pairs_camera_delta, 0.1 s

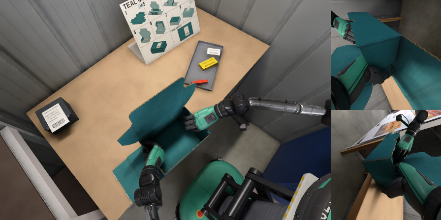R 120 54 722, -42 3 91, -72 60 -36, 24, tips 15 33 122, 20 72 125, 4 71 124, -12 69 121, -27 71 110. L -80 167 675, -58 -23 78, -77 48 -43, 0, tips 15 -41 124, 21 -55 125, 3 -51 125, -12 -47 121, -28 -50 109. Base. Camera 1504, -1 -43 -90

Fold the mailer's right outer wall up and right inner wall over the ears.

R: position x=+1 y=-2 z=+1 rotation rx=-0.6 ry=-0.8 rz=+0.4 grip=-16 thumb thumb_x=+1 thumb_y=+10 thumb_z=-2 index index_x=+0 index_y=-6 index_z=-1 middle middle_x=+0 middle_y=-2 middle_z=+0 ring ring_x=+0 ring_y=+0 ring_z=+0 little little_x=+0 little_y=+0 little_z=+0 | L: position x=+1 y=+2 z=+4 rotation rx=-0.2 ry=+0.3 rz=-0.1 thumb thumb_x=+1 thumb_y=-31 thumb_z=-16 index index_x=-1 index_y=+16 index_z=-7 middle middle_x=+1 middle_y=+7 middle_z=-3 ring ring_x=+1 ring_y=+5 ring_z=-3 little little_x=+0 little_y=+0 little_z=+0 | base forward=+0 left=+0 turn_left=+0.0
